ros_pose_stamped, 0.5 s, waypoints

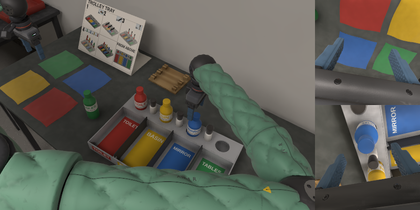R 706 -304 189, 0 0 -100, -100 -9 0, 80. L 482 361 284, 0 0 -100, -4 100 0, 80. Base. Camera 121 -577 922, 52 41 -75, 62 -79 0
right_pose: {position: {x: 0.7058, y: -0.3042, z: 0.1885}, orientation: {x: -0.739, y: 0.674, z: 0.000, w: 0.001}}
right_gripper: {position: 0.0797}
left_pose: {position: {x: 0.4823, y: 0.3614, z: 0.2836}, orientation: {x: 0.019, y: -1.000, z: 0.001, w: 0.000}}
left_gripper: {position: 0.0801}
base: {forward: 0.0000, left: 0.0000, turn_left: 0.000}

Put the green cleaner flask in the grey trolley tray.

right_pose: {position: {x: 0.6355, y: -0.1322, z: 0.2077}, orientation: {x: -0.739, y: 0.674, z: 0.001, w: -0.001}}
left_pose: {position: {x: 0.4829, y: 0.3621, z: 0.2831}, orientation: {x: 0.019, y: -1.000, z: 0.001, w: 0.000}}
base: {forward: -0.0001, left: -0.0001, turn_left: 0.000}
